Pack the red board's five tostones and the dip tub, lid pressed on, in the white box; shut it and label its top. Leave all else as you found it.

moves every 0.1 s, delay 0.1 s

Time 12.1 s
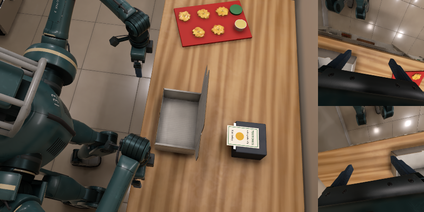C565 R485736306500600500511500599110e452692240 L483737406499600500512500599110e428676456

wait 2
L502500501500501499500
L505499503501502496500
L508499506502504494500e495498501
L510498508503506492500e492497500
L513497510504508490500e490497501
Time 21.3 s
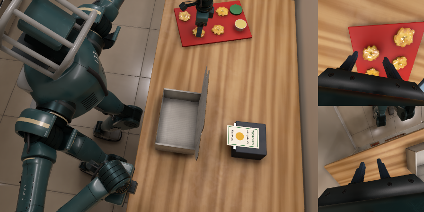C565 R472734286500600501528499596035e412708250 L545763465500600500514500599073e481712504

R494499491
R499500497499500500500 L500500500
hold
hold
R500500500
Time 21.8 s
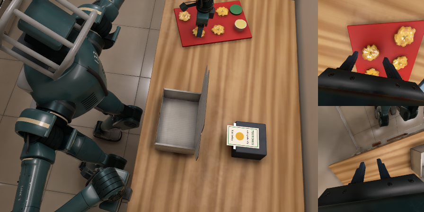C565 R470734283500600500528500596035e410709250 L545763465500600500514500599073e481712504

hold
hold
L500501500500500500496
L500503500
L500505500
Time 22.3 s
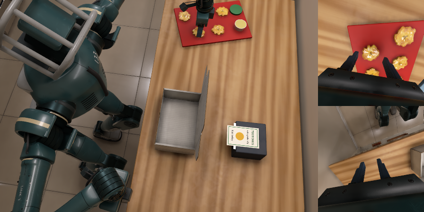C565 R470734283500600500528500596035e410709250 L545764465500600500514500599069e481713504

L500506500
L500506500
L500506500
L500506499
L500506499
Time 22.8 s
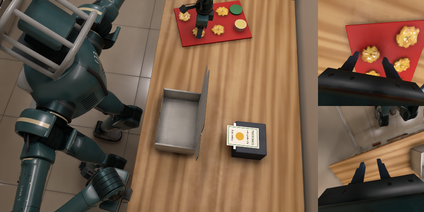C565 R470734283500600500528500596035e410709250 L545767465500600500514500599069e481713504

L500506500
L500506500
L500506500e499496500
L500506500e501496499
L500505500e500500500
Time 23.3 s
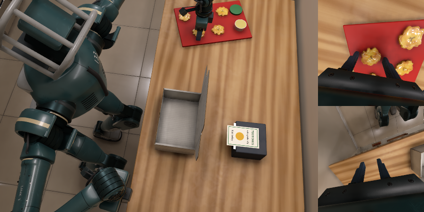C565 R470734283500600500528500596035e410709250 L545770465500600500514500599069e481712504

L500506500
L500500500
hold
hold
hold
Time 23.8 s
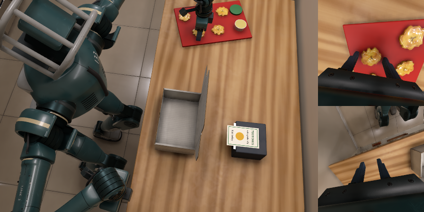C565 R470734283500600500528500596035e410709250 L545770465500600500514500599069e481713504

hold
hold
L500498500501500500497
L500497500
hold
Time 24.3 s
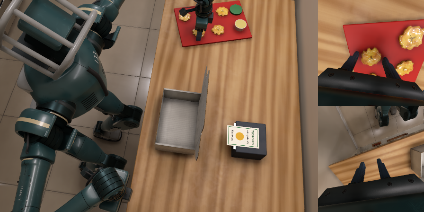C565 R470734283500600500528500596035e410709250 L545770465500600500514500599066e481713504

L500499500500500500497
hold
L500500500500500500497
hold
L500500500500500500497
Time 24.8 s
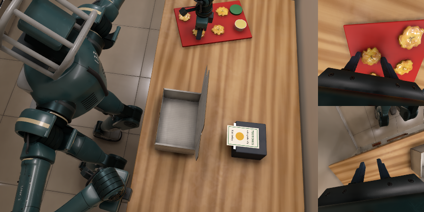C565 R470734283500600500528500596035e410709250 L545769465500600501514499599060e481713504

hold
L500500500500500500497
hold
hold
L500500500500500500497
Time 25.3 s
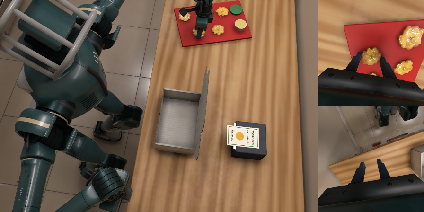C565 R470734283500600500528500596035e410709250 L545769465500600501514499599054e481713504

hold
hold
L500498500
L500488500
L500475498
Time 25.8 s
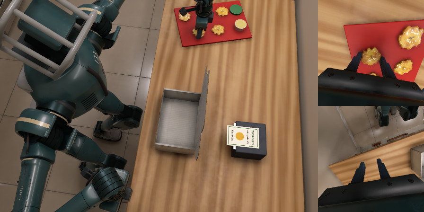C565 R470734283500600500528500596035e410709250 L545767465500600501514499599053e481712504

L498463493
L495459485
L489469468
L484483451e513483488
L480492441e517481484
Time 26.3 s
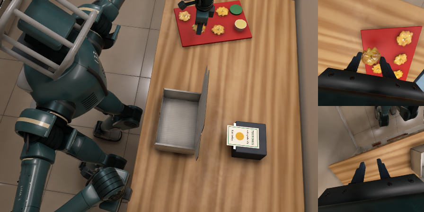C565 R470734283500600500528500596035e410709250 L541751452500600501514499599053e485706500

L479495439e519481481
L479497439499501500500
L479496438
L479496438
L479497438e524479461
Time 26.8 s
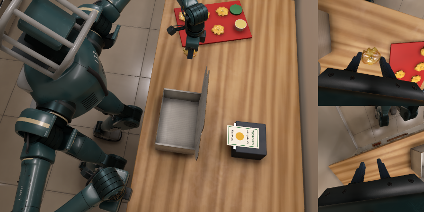C565 R470734283500600500528500596035e410709250 L530749419500600501515499599053e497697486

L480497437e523478456
L481497437e522481451
L483498436e520484447
L485499436e517487444
L485499436e513490442
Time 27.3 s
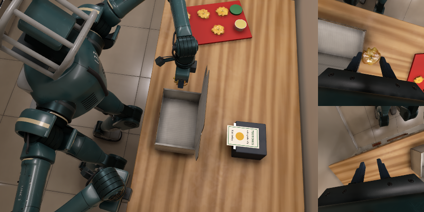C565 R470734283500600500528500596035e410709250 L520747386500600501515499599053e508687459

L485500436e509493440
L486500436e505496439
L487501437499501500500e501499439
L487506440e498504443
L488515447499500500500e496509449
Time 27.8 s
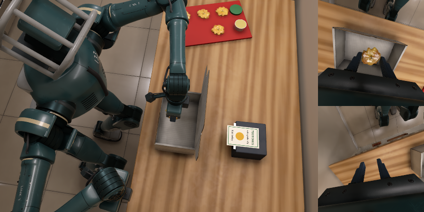C565 R470734283500600500528500596035e410709250 L512748352500600501516499599053e510685426

L493529467
L498540486
L501542497
L501537500
L501526500
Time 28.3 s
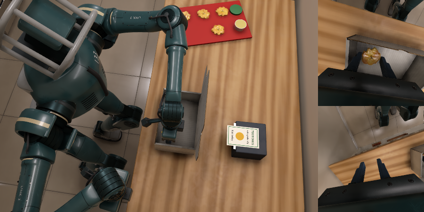C565 R470734283500600500528500596035e410709250 L510767343500600501515499599053e512694416

L501517500
L500509500
hold
L500501501500500500496
L500501501500500500509
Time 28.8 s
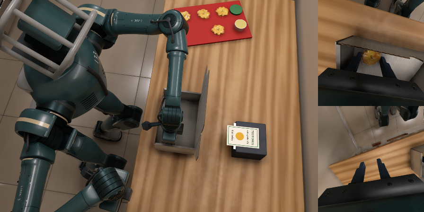C565 R470734283500600500528500596035e410709250 L510771343500600500515500599053e512697415

hold
L501501500500500500497
L501501500500500500496
L500501500500500500509
hold
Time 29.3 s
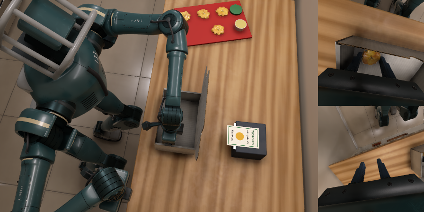C565 R470734283500600500528500596035e410709250 L510771343500600500515500599051e512697415

hold
L500501501500500500522
hold
hold
hold
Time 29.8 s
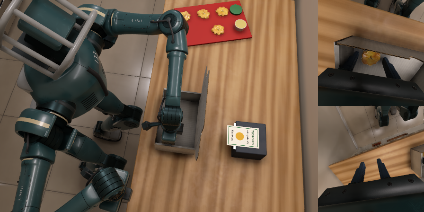C565 R470734283500600500528500596035e410709250 L510772344500600500515500599073e513697415

L500497500
L500488500
L501476500e496486503
L501463499e494481504
L501454501e493479506
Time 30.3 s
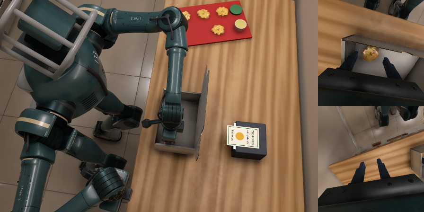C565 R470734283500600500528500596035e410709250 L510760343500600500515500599073e511692416

L502452509e494479514
L503456520e496480523
L505473538500499500500e500486538
L508490553e503493552
L509500560500498501500e502499558
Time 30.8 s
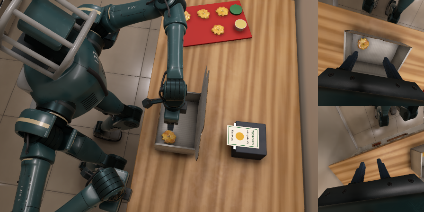C565 R470734283500600500528500596035e410709250 L512745358500600500514500599073e510683433

L509502561e498502559
L509503561501498500500e494505559
L509503562e490508558
L509503562501498500500e486511558
L509503562e482514557
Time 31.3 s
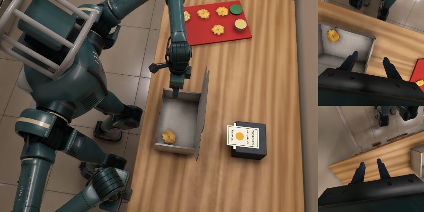C565 R470734283500600500528500596035e410709250 L517746391500600500511500599073e506686465

L509504561501498500500e479517554
L509505561501497500500e476521550
L509506561501497500500e472523548
L509507561501497500500e469526545
L509507562501497500500e468529540
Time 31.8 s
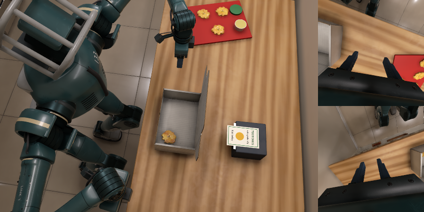C565 R470734283500600500528500596035e410709250 L521748423500600500507500600073e492698492

L508507562501497501500e467530535
L508507562501497501500e466528530
L509508561501496500500
L509508561501496500500
L508508562501497500500
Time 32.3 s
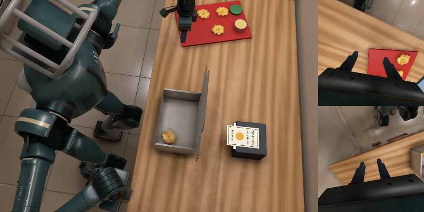C565 R470734283500600500528500596035e410709250 L526752456500600499501501600073e474714507

L508508562501497500500
L508509560501497500500
L508516552501497500500
L506522542
L504522529
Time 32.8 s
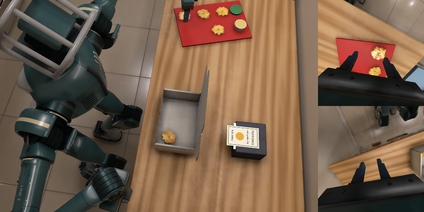C565 R470734283500600500528500596035e410709250 L529759484500600499496501600073e462723512

L503517518e495508500
L502509509
hold
hold
hold
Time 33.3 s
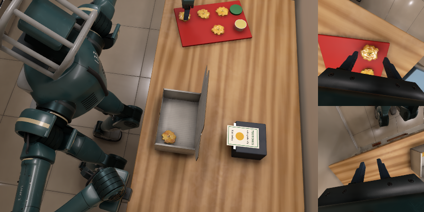C565 R470734283500600500528500596035e410709250 L530764489500600500496500600073e461725512

hold
L500506499500500500497
L499513498500500500496
L498515498
L499512498500500500497
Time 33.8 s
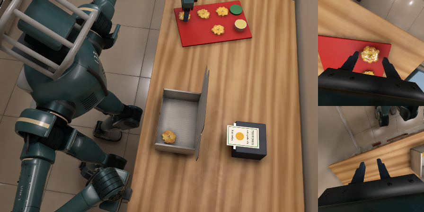C565 R470734283500600500528500596035e410709250 L530768488500600500496500600069e460726512

L499507499
L500502499500500500497
L500500500
L500500500500500500497
hold
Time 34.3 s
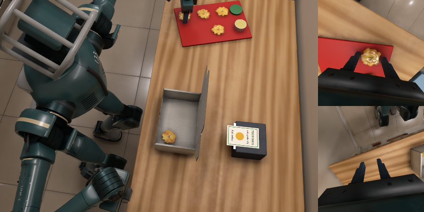C565 R470734283500600500528500596035e410709250 L530770488500600500496500600060e460726512

L500500500500500500497
hold
L500500500500500500497
hold
hold
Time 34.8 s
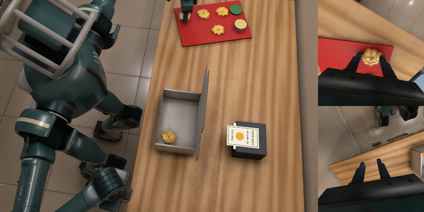C565 R470734283500600500528500596035e410709250 L530770488500600500496500600055e460726512

hold
hold
L500500500500500500497
L500498500500500500496
L500488500500500500509
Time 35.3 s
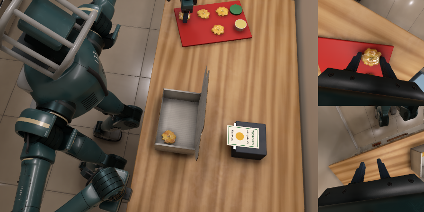C565 R470734283500600500528500596035e410709250 L530769488500600500496500600053e460726512

L500477499
L500466495
L499461489
L497468471500502500500
L495480453500503500500
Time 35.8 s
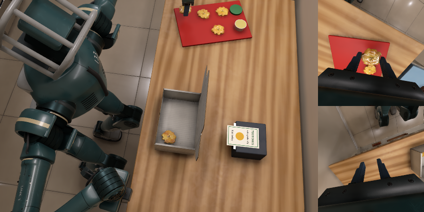C565 R470734283500600500528500596035e410709250 L529753482500600500497500600054e464722511

L493490444500503501500
L492494440499504500500
L492496439499504500500e525477487
L492496438499504500500e528473484
L493496438499503500500e531471479
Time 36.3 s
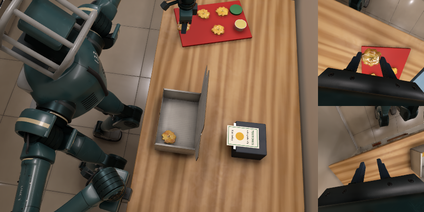C565 R470734283500600500528500596035e410709250 L525749451500600501504499600054e477710506

L492497438499503500500e533472474
L492497438499504500500e533471469
L492496438499504500500e533471464
L492496438499503500500e532473459
L492497438499503500500e531476455
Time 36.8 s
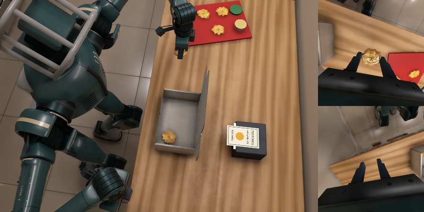C565 R470734283500600500528500596035e410709250 L521747418500600501510499600054e495695488

L493498438499503500500e528478451
L493498437499502500500e525481447
L492499437e522485444
L492499438499501500500e518488444
L492499438e513490442
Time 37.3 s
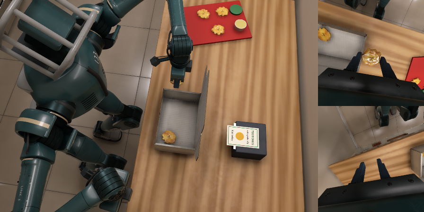C565 R470734283500600500528500596035e410709250 L516746386500600501513499599054e508685459

L492500437499501500500e509493441
L492500437499501500500e505496441
L492501439e501499442
L493509444499501500500
L494518452
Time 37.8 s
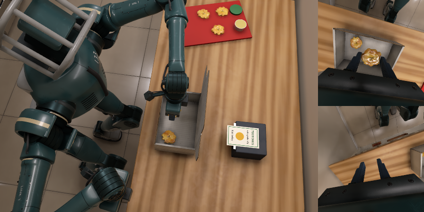C565 R470734283500600500528500596035e410709250 L512747354499600501515499599054e510684427

L497531470
L500539488
L501538498
L500532500e504512497
L500524500e502508497
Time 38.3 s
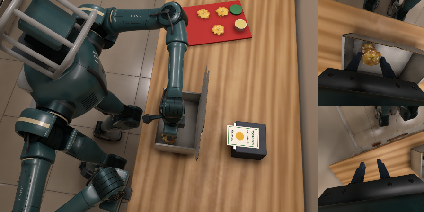C565 R470734283500600500528500596035e410709250 L511766346499600501515500599054e512693418

L501516500
L501508500
hold
hold
L500500500500500500519
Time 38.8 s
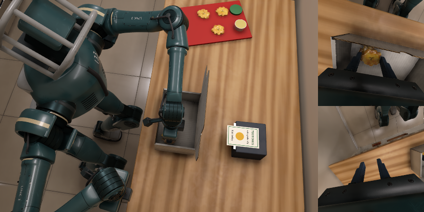C565 R470734283500600500528500596035e410709250 L511769346500600500515500599054e512695418

hold
hold
hold
L500498500
L500489500
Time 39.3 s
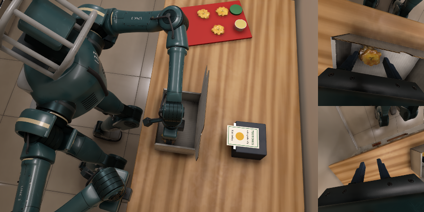C565 R470734283500600500528500596035e410709250 L511769346500600500515500599073e512695418

L500476500
L500462500
L501454503
L504456515
L507464529500499500500e497481531
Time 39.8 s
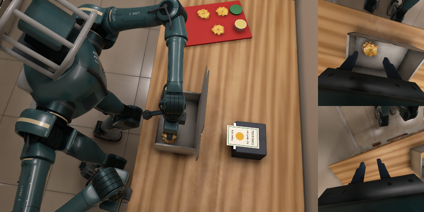C565 R470734283500600500528500596035e410709250 L511750348500600500515500599073e510687423

L510480544500498500500e499486545
L512494555500497500500e501495554
L514502560500497500500e499502558
L514502561501497500500
L514502561501497500500
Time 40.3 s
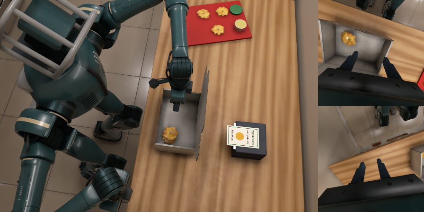C565 R470734283500600500528500596035e410709250 L518745377500600500510500599073e509684451

L515502560501497500500
L517504560501496500500e485512552
L520504558500496500500e482513548
L524505557500496500500e482516542
L528506555501495500500e484517535
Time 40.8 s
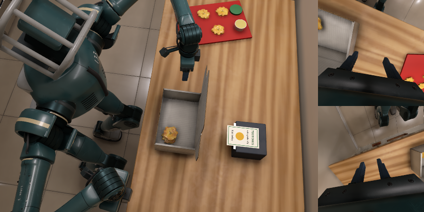C565 R470734283500600500528500596035e410709250 L528747408500600499504501600073e501692479

L532507552501494500500e486516528
L534508551501494500500e488515522
L535508550501494500500e490514517
L535508550501494500500e492512513
L535508550500494500500e494509509
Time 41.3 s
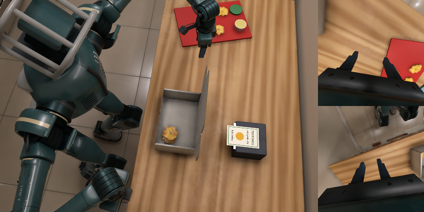C565 R470734283500600500528500596035e410709250 L546751436500600500493500600073e494700490

L535508550500494500500
L536507549501494499500
L534509548501495499500
L529516542500496500500
L522522535
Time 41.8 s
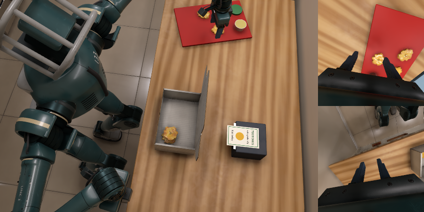C565 R470734283500600500528500596035e410709250 L563756462499600499483501599073e495704492

L514522523501499499500
L508517514
L504509507
hold
hold
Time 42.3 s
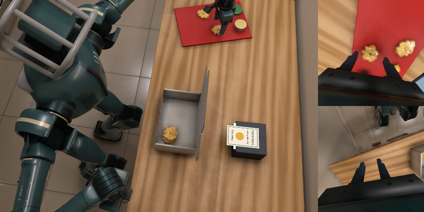C565 R470734283500600500528500596035e410709250 L567764469500600500482500598073e496707491

hold
hold
hold
L500506498500500500497
L500512498500500500496
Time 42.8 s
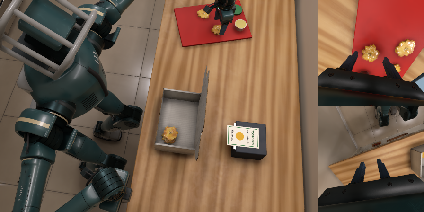C565 R470734283500600500528500596035e410709250 L567765469500600500482500598070e496707491

L500514498
L500511498500500500497e501500499
L499507499
L500502500500500500497
hold
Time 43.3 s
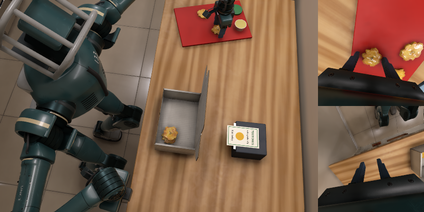C565 R470734283500600500528500596035e410709250 L567769468500600500482500598063e496708491

L500500500500500500497
hold
L500499500500500500497
hold
L500500500500500500497
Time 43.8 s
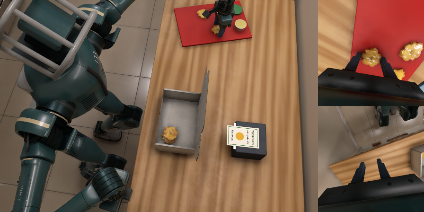C565 R470734283500600500528500596035e410709250 L567769468500600500482500598057e496708491

hold
L500500500500500500497
hold
hold
hold
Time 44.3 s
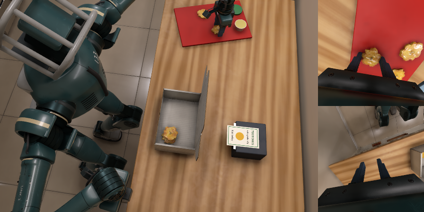C565 R470734283500600500528500596035e410709250 L567769468500600500482500598052e496708491

L500498500
L500489500
L500477499
L498465496
L493460491500501500500
